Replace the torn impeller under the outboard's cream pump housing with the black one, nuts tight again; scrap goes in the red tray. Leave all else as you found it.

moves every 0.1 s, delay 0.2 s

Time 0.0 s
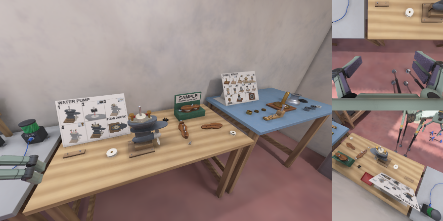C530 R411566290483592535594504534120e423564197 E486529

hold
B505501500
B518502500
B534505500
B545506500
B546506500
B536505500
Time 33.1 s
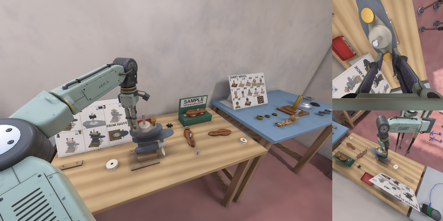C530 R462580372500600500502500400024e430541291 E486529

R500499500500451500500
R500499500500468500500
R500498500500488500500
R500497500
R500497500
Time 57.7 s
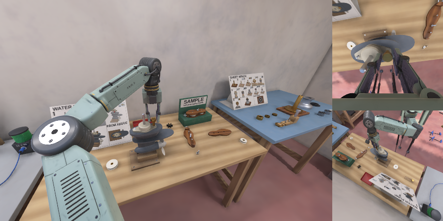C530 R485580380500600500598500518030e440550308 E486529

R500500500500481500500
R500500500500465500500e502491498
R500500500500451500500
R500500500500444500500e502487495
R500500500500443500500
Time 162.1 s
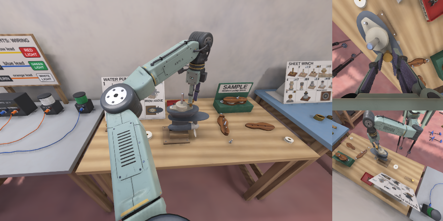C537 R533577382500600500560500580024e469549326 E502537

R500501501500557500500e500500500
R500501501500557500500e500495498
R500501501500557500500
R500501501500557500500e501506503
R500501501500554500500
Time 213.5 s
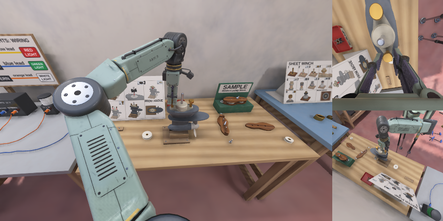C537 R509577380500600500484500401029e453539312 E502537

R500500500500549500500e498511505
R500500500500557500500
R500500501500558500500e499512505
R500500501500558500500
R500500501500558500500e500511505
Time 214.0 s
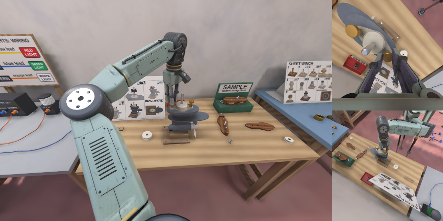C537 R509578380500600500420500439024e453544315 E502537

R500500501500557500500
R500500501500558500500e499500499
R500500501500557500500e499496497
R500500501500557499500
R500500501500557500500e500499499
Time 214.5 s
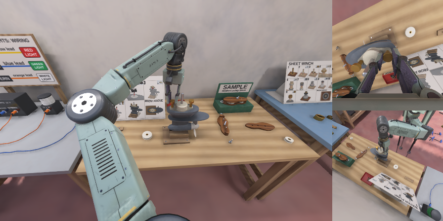C537 R509578380500600500405500530024e453548317 E502537

R500500501500558500500e500496498
R500500501500557499500
R500500501500558500500e500498499
R500500501500558500500e500496498
R500500501500557500500e500502501
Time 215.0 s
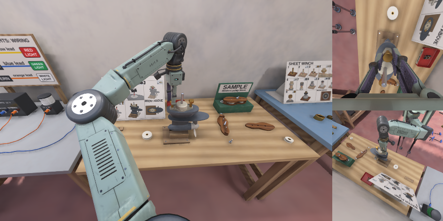C537 R509577380500600500476500597024e453549317 E502537

R500500501500557500500e500499500
R501501501500559500500e500497499
R501501501500558500500
R501501501500557500500e500499499
R500501501500557500500e501496499
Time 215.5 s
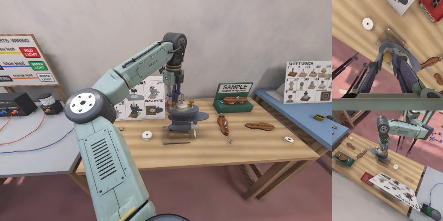C537 R509578380500600500580500560024e452548316 E502537

R500501501500558500500e500503501
R500501501500559500500
R501501500500554500500e501510505
R501501500500534500500
R501501500500513500500
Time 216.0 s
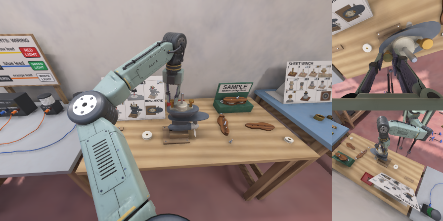C537 R509578380500600500592500462024e453550317 E502537

hold
hold
R500501500500492500515
R500501500500481500506e500495498
R500500500500465500500
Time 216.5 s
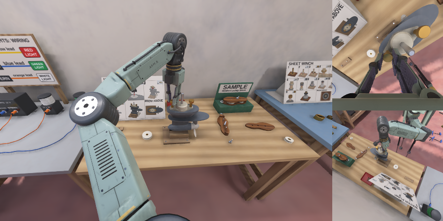C537 R509578380500600500583500444024e453551318 E502537

R500499500500451500500e500490496
R500499500500443500500
R500500500500442500500e500487494
R500500500500442500500
R499499500500443500500e500487494
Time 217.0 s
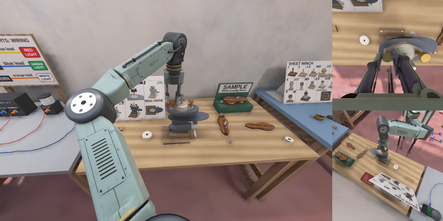C537 R509578380500600500598500518030e453548316 E502537

R500500500500442500500
R500500500500442500500e501486493
R500500500500442500500
R500499500500443500500
R500500500500443500500
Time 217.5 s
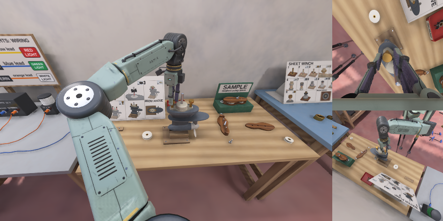C537 R509578380500600500533500594030e453541313 E502537

R500501500500443500500
R500500500500443500500e499502500
R500499500500442500500
R500500500500443500500e499503501
R500500500500442500500
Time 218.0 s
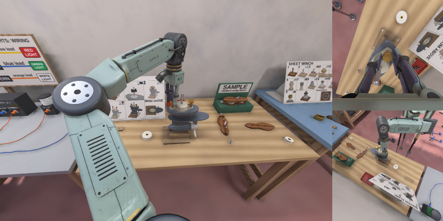C537 R509578380500600500436500577030e454538312 E502537

R500500500500443500500e499503501
R500500500500443500500
R500500500500442500500e499501499
R500500500500442500500e499503501
R500500500500442500500
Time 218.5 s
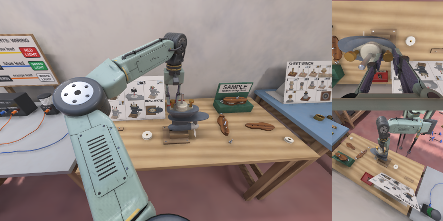C537 R509578380500600500401500483030e454538312 E502537

R500500500500442500500e500499499
R500500500500442500500
R500500500500443500500e499502500
R500500500500443500500e499503501
R500500500500447500500
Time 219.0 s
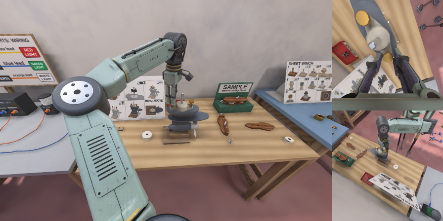C537 R509578380500600500456500410030e454538312 E502537

R500500500500465500500
hold
R500500500500498500500
hold
R500500500500502500470
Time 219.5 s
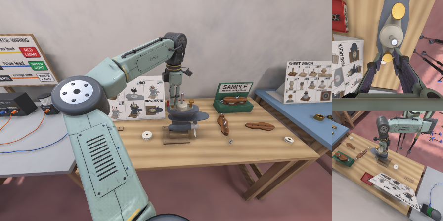C537 R509578380500600500527500404030e454537312 E502537

R500500500500508500500
R500500501500518500500
R500500501500535500500e499508504
R500500501500549500500
R500500501500556500500e498512506
R500500501500557500500
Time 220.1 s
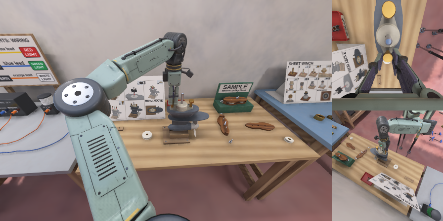C537 R509577380500600500500500400024e453539313 E502537

R500500501500558500500e500511506
R500500501500559500500
R500500501500559500500
R500500501500558500500e501509505
R500500501500558500500e500498499
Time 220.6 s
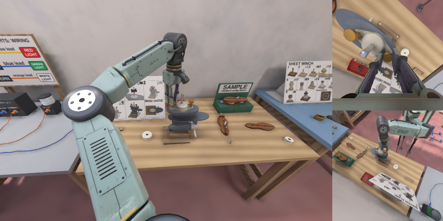C537 R509578380500600500414500448024e453546316 E502537

R500500501501558500500e499497498
R500500501500558500500
R500500501500558500500e500498499
R500500501500558500500e499496497
R500500501500559499500
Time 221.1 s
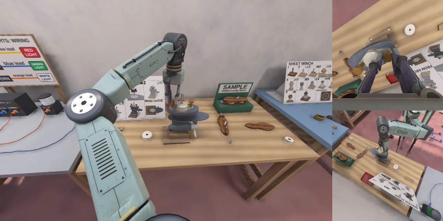C537 R509578380500600500412500548024e453549317 E502537

R500500501500557499500e500499500
R500500501500558500500e500496498
R500500501500557500500e501500501
R500500501500558500500e500498499
R500500501500557500500e500498499
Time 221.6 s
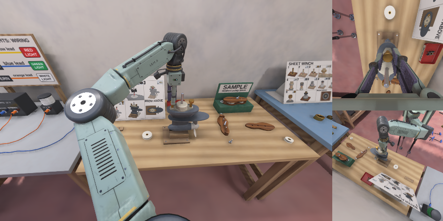C537 R509578380500600500497500600024e453548316 E502537

R500500501500558500500e501503502
R500500501500557500500e500501501
R500500501500559500500e500497499
R500500501500558500500
R500500501500558500500e501507504
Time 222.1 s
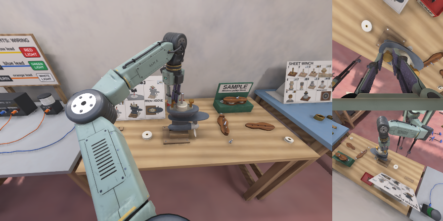C537 R509578380500600500585500552024e453548317 E502537

R500500501500559500500
R500500501500553500500e501496499
R500500501500535500500
R500500501500513500500
hold
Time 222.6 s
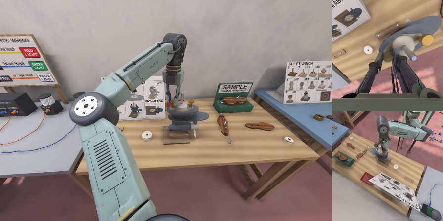C537 R509578380500600500589500454024e453550317 E502537

hold
R500500501500492500514e500495498
R500500501500481500506
R500500500500465500500
R500500499500453500500e500490495
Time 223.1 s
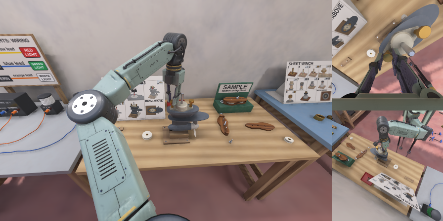C537 R509578380500600500584500447025e453548317 E502537

R500500500500447500500
R500500500500446500500e500487493
R500500500501446500500
R499500499500446500500e501486493
R500500500500445500500
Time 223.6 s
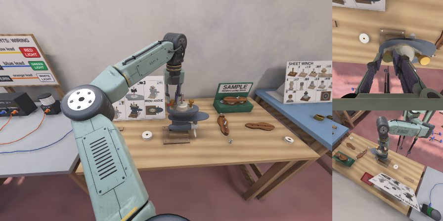C537 R509578380500600500599500515030e453543315 E502537

R500500500500445500500
R500500500500446500500e500498499
R500500500500446500500
R500500500500446500500e500502501
R500499500500445500500
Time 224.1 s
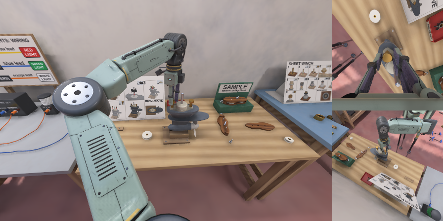C537 R509578380500600500532500595030e453539312 E502537

R500500500500445500500e499502500
R500500500500446500500
R500500500500445500500
R500500500500444500500e499501500
R500500500500445500500
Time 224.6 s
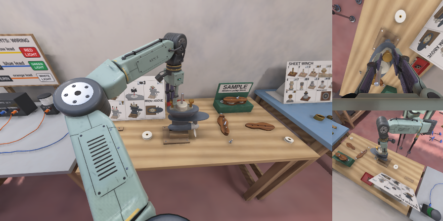C537 R509578380500600500440500580030e453539312 E502537

R500501500500446500500e499503501
R500499500500445500500
R500499500500446500500
R500500500500446500500e500502501
R500500500500446500500
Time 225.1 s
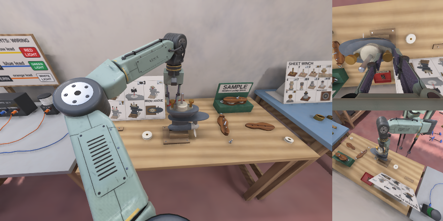C537 R509578380500600500400500502030e453538312 E502537

R500501501500446500500e499503501
R500499500501446500500e499501500
R500500500500445500500
R500500500500449500500e500503502
R500500500500468500500
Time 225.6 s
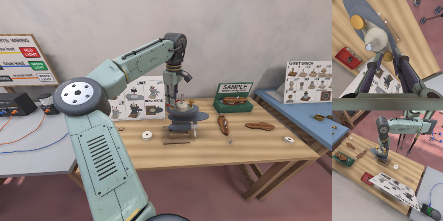C537 R509578380500600500452500412030e453539312 E502537

R500501500500488500500
R500500500500498500500
R500500500
R500500500500501500470
R500500499500508500500
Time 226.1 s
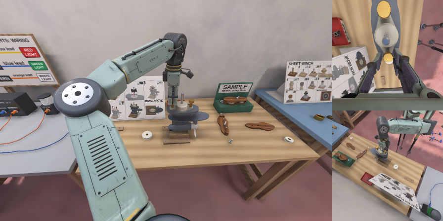C537 R509578380500600500499500400030e453539312 E502537

R500499499500518500500
R500500500500534500500
R500500500500547500500e499510505
R500500500500554500500
R500500500500555500500
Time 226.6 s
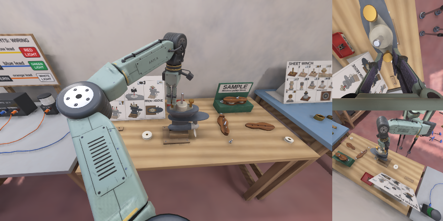C537 R509578380500600500464500407024e453542313 E502537

R500500500500556500500e500511506
R500500500500556500500
R500500500500555500500e501506504
R500500500500557500500e501497499
R500500500500556500500
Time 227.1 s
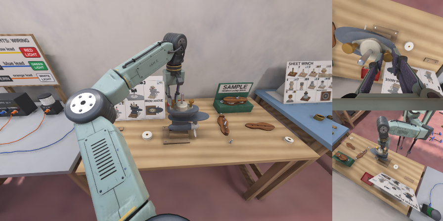C537 R509578380500600500402500480024e452548316 E502537

R500500500500556500500e500504502
R500500500500555500500e500497499
R500500500500555500500e500496499
R500500501500555500500e501502502
R500500501500556500500e501498500
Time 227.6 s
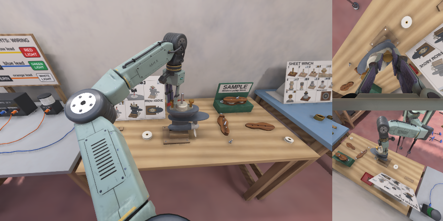C537 R509578380500600500431500572024e452548316 E502537

R500500501500556500500e501497499
R500500501500555500500
R500500501500555500500e501501501
R500500500500555500500e500495498
R501500500500556500500
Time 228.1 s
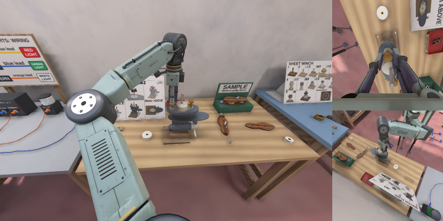C537 R509578380500600500514500599024e452548317 E502537

R501500500500556500500e501499501
R501500500500556500500e501495499
R500500501500557500500
R500500501500557500500e501508504
R501501500500553500500
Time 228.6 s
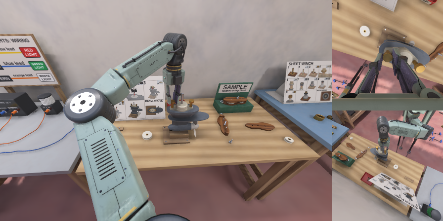C537 R509578380500600500594500533025e452547316 E502537

R501501500500534499500
R501501500500515500500
hold
R501501500500501500500
R501501500500502500500
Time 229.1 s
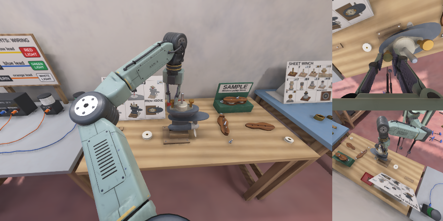C537 R509578380500600500596500474024e453551318 E502537

R501501500500507500500e499497498
R501501500500511500500e499494497
R501501500500509500500
hold
hold
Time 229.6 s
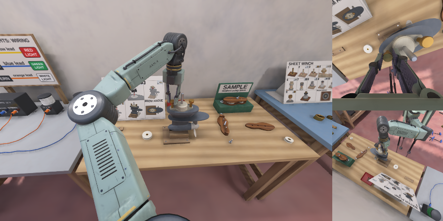C537 R509578380500600500594500465024e453550317 E502537

R501501500500502499514
R501501500500502499506
R500501500500501500500
hold
R500499500
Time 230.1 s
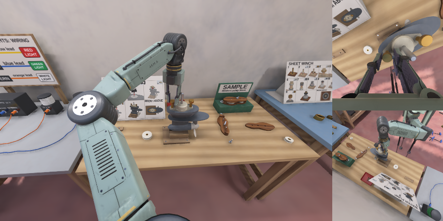C537 R509578380500600500593500463030e452550317 E502537

R500494500
R500488500
R500479500e506487498
R500472500e510482498
R500469500e511482499
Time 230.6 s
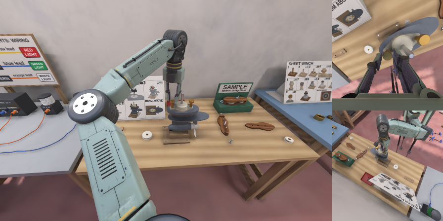C537 R509576380500600500593500463030e453549317 E502537

R500474500e510487500
R500482500e507491500
R500489500
R500495500
hold
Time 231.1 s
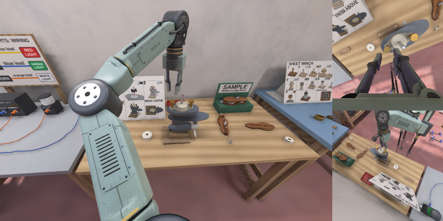C537 R509562380500600500593500463030e458541317 E502537

R500500500
hold
R499500500500500500540
R494499500502499500540
R488499499505497500540
R478498497511494500540
R468497495516492500536e461500469
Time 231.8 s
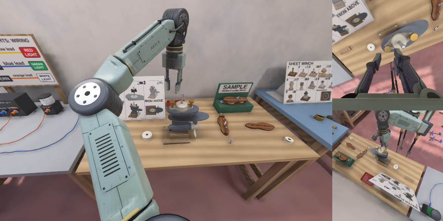C537 R508561380500600501593501463036e458541316 E502537

R457496493520491500500e452503458
R452496492523490499500e450509452
R451498492523490498500e452517450
R449500492523489497500e454524448
R449502493523490496500e458531447
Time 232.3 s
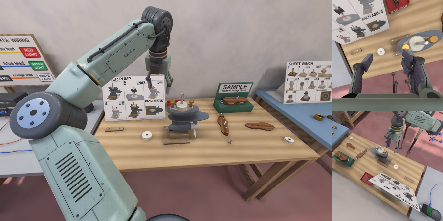C537 R491559377498595531597509478079e438542299 E502537

R451504493523491496500e464537448
R456506493522492495500e471543452
R462506494520493495500e478543457
R469506495517494496500
R475505496514495496500
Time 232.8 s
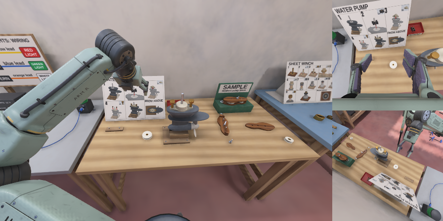C537 R465561373495574567600507500080e417560272 E502537

R485503497509497497500
R491502499505499498500
R496502499503500500500
R498501500
hold
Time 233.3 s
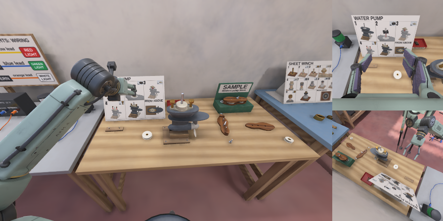C537 R453563371494558581600500508080e412575259 E502537

R500500500
hold
hold
hold
hold
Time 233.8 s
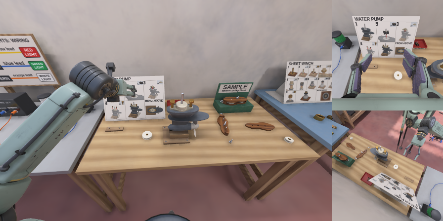C537 R453563371494557582600500508080e412576259 E502537

hold
hold
hold
hold
hold
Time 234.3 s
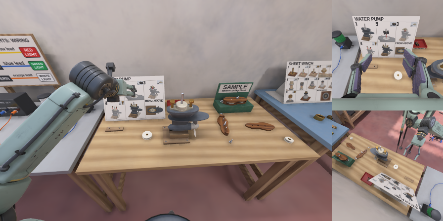C537 R453563371494557582600500508080e412576259 E502537

done
